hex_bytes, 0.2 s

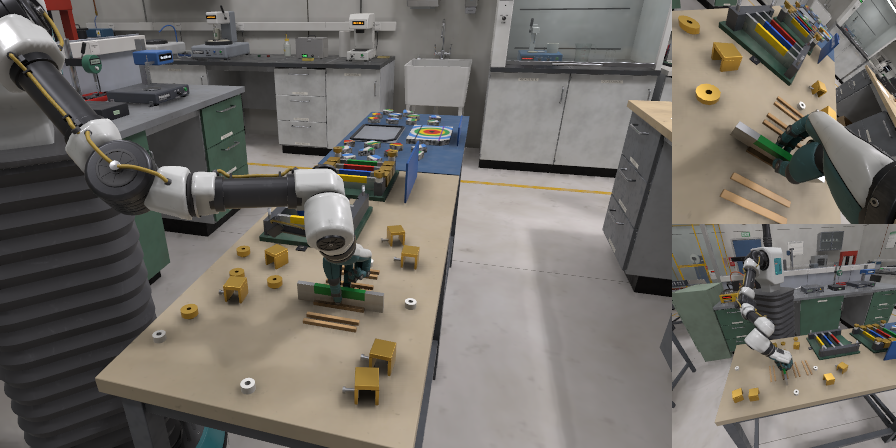R 0 503 755, 0 100 0, 28 0 96, 8, tips 15 33 125, 24 56 126, 7 55 126, -10 40 66, -21 39 59. Base. Camera 1381, -1 43 90, 100 1 0

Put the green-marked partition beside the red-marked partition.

800800800800800800FFF80C8A47D17EA7A47EC7F57F97E280080E7E78088037E5800800800
